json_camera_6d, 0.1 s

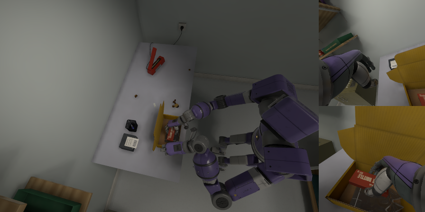R 94 207 1128, -3 77 64, -96 -19 19, 45, tips 16 16 124, 24 75 126, 6 75 125, -10 43 56. L 52 249 841, -21 39 89, 97 -3 24, 29, tips 15 -25 124, 24 -69 125, 6 -69 125, -10 -40 66. Base. Camera 1972, -8 -46 -89
{"right": {"position": [0.094, 0.207, 1.128], "rotation": [-0.268, 0.611, -0.745, -0.963, -0.192, 0.189], "gripper": 0.045, "thumb": [0.016, 0.016, 0.124], "index": [0.024, 0.075, 0.126], "middle": [0.006, 0.075, 0.125], "ring": [-0.010, 0.043, 0.056]}, "left": {"position": [0.052, 0.249, 0.841], "rotation": [-0.120, -0.918, 0.377, 0.970, -0.027, 0.241], "gripper": 0.029, "thumb": [0.015, -0.025, 0.124], "index": [0.024, -0.069, 0.125], "middle": [0.006, -0.069, 0.125], "ring": [-0.010, -0.040, 0.066]}, "base": [0.000, 0.000, 0.000]}

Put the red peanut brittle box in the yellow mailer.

{"right": {"position": [0.084, 0.225, 1.162], "rotation": [-0.226, 0.616, -0.754, -0.974, -0.158, 0.163], "gripper": 0.030, "thumb": [0.017, 0.031, 0.122], "index": [0.023, 0.067, 0.124], "middle": [0.006, 0.068, 0.123], "ring": [-0.010, 0.042, 0.056]}, "left": {"position": [0.036, 0.210, 0.865], "rotation": [-0.023, -0.918, 0.397, 0.977, 0.063, 0.202], "gripper": 0.030, "thumb": [0.015, -0.025, 0.124], "index": [0.024, -0.070, 0.125], "middle": [0.006, -0.069, 0.125], "ring": [-0.010, -0.040, 0.066]}, "base": [0.000, 0.000, 0.000]}
